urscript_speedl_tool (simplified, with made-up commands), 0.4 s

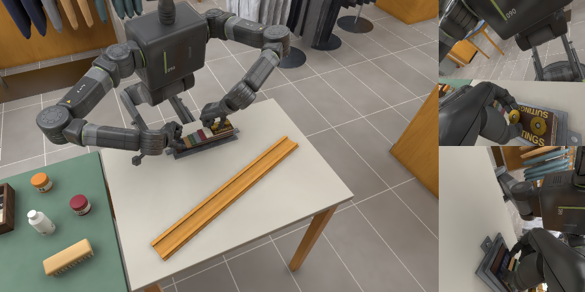R -147 839 728, 57 78 25, -40 0 92, 13, tips 14 27 124, 15 67 125, 6 43 73, -10 41 65, -21 40 59. L -21 801 781, 0 100 1, 92 1 -40, 24, tips 15 -27 125, 24 -66 126, 7 -66 125, -10 -40 66, -21 -39 59. Base. Camera 872, 0 76 65, 100 0 0

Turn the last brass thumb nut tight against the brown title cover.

right: speedl(in_tool([0.000, 0.000, 0.000, 0.00, 0.00, 0.00]), a=5)
right: rq_move(222)
right: set_thumb([0.000, 0.000, 0.000])
right: set_index([0.000, 0.000, 0.000])
right: set_middle([0.000, 0.000, 0.000])
right: set_ring([0.000, 0.000, 0.000])
right: set_little([0.000, 0.000, 0.000])
left: speedl(in_tool([-0.001, 0.000, -0.001, -0.02, -0.01, 0.06]), a=5)
left: rq_move(244)
left: set_thumb([0.003, -0.047, -0.014])
left: set_index([-0.002, 0.024, -0.007])
left: set_middle([-0.002, 0.015, -0.009])
left: set_ring([0.000, 0.000, -0.007])
left: set_little([-0.001, 0.000, -0.005])
set_base([0.000, 0.000, 0.000])
